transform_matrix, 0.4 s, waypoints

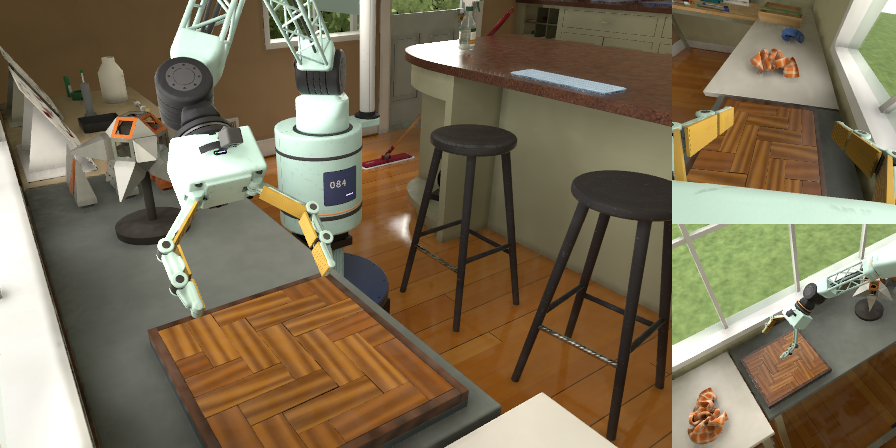R 978 -640 176, 78 -1 -63, -1 -100 0, 176. Base. Camera 1561 -887 581, -77 47 -44, 53 85 -2
matrix: 0.628 -0.008 0.779 0.978 -0.003 -1.000 -0.008 -0.640 0.779 0.003 -0.628 0.176; gripper: 0.176
base: 0.000 0.000 0.000

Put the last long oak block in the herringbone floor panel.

matrix: 0.631 -0.003 0.775 0.975 -0.003 -1.000 -0.001 -0.641 0.775 -0.001 -0.631 0.181
